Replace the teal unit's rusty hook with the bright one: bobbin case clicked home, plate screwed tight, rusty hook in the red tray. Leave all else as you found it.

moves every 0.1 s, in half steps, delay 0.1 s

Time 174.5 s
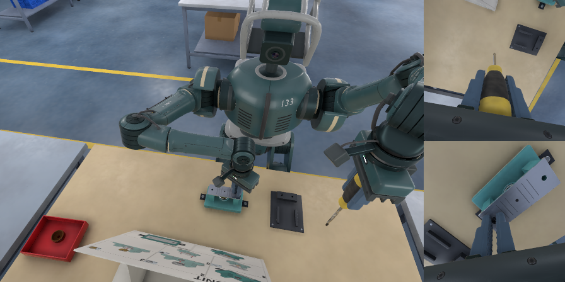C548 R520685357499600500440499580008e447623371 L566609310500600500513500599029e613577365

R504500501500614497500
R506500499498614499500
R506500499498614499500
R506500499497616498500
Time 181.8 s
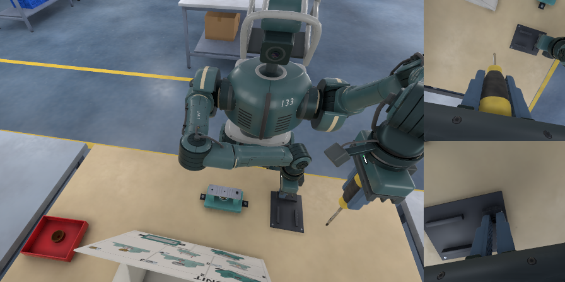C548 R562697363500600501518499598008e488628357 L567609310500600500513500599029e613576365

R498472499
R493458500498492499500
R483456500500478500500
R461464499500450500500
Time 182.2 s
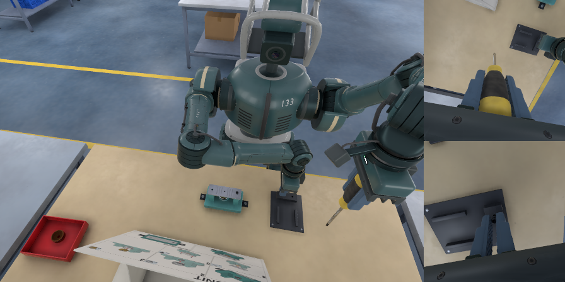C548 R561691363500600500514500599007e485625357 L567609310500600500513500599029e613576364

R437476498500422500500
R422484498502404501500
R420486498502398501500
R420486498502398501500
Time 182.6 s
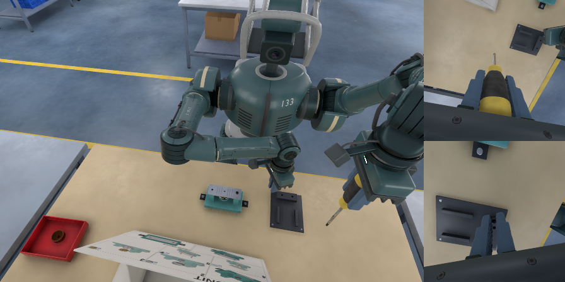C548 R547686362500600500457500590007e470625360 L567609310500600500513500599029e613576365

R420488498500398500500e419502530
R418488500502396501500e422500535
R420486498500396503500
R422486498499398502500
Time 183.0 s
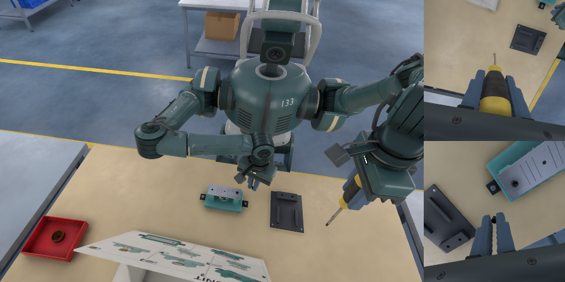C548 R530683362500600500407500537007e453625367 L567609310500600500513500599029e613577365

R420488498500396500500
R420488498502396501500
R421488499500400503500e438506554
R427490499500406503500e447504553
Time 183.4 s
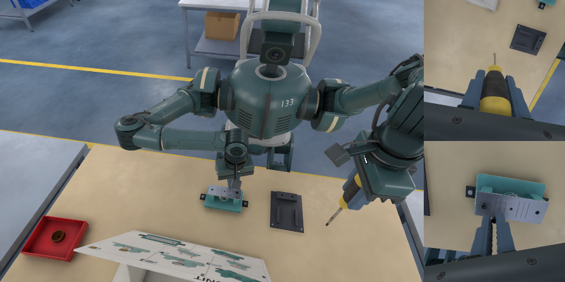C548 R513680361501600500407500463007e437628379 L567609310500600500513500599029e613577365

R435494497502416501500e455510549
R456506500502442501500e471512533
R477516501500468500500
R493514500
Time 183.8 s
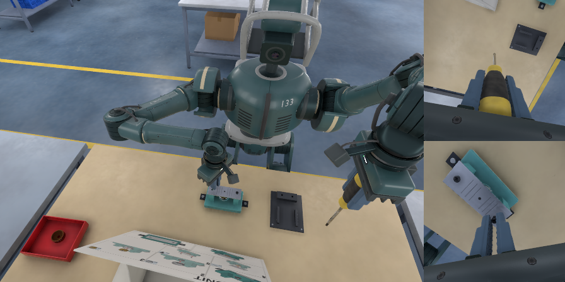C548 R501680361500600500437500422007e430630386 L567609310500600500513500599029e613576365

hold
hold
hold
R500502500
R497504500
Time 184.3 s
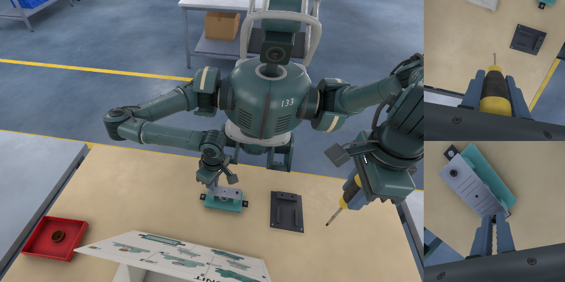C548 R500681361500600500440500420007e430631387 L567609310500600500513500599029e613576365

R496508502
R496510502
R499510502
R500510500
